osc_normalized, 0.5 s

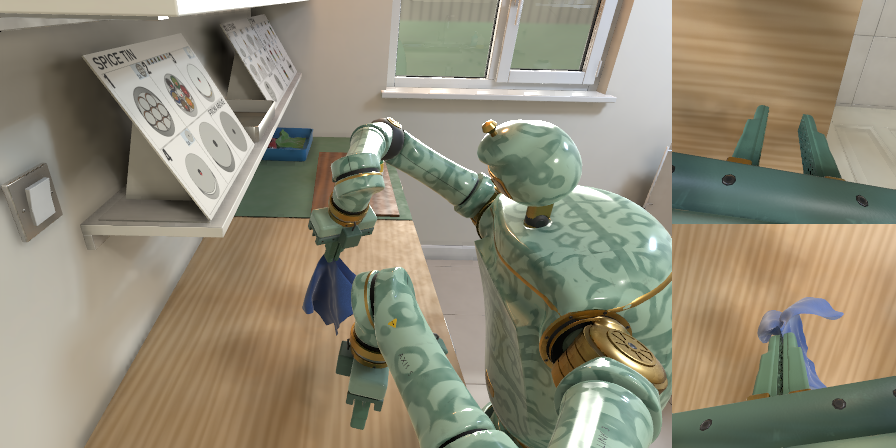R 507 -53 230, 20 -34 -92, -89 -46 -2, 2. L 450 224 135, 10 -3 -99, 14 99 -1, 31. Base. Camera 480 656 676, 3 -88 -47, -100 -4 2

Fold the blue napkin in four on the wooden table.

[-0.014, -0.065, -0.010, 0.117, 0.053, -0.428, 0.97, 0.000, 0.000, 0.000, 0.000, 0.000, 0.000, 0.44, 0.000, 0.000, 0.000]
